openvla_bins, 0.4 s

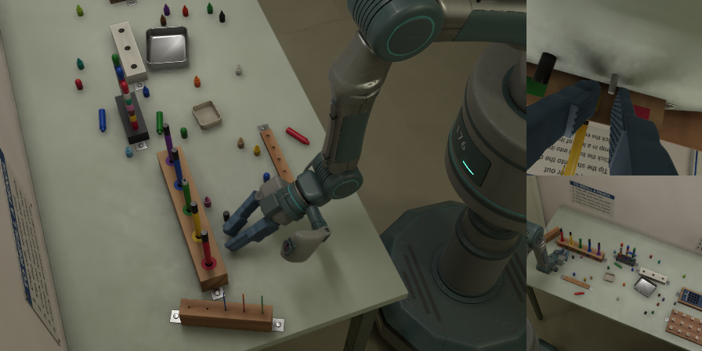R -58 129 1342, -78 54 30, 34 78 -53, 16. Base. Camera 1217, -1 -55 -83

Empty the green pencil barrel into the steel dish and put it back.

128 110 107 128 126 129 71 128 128 128
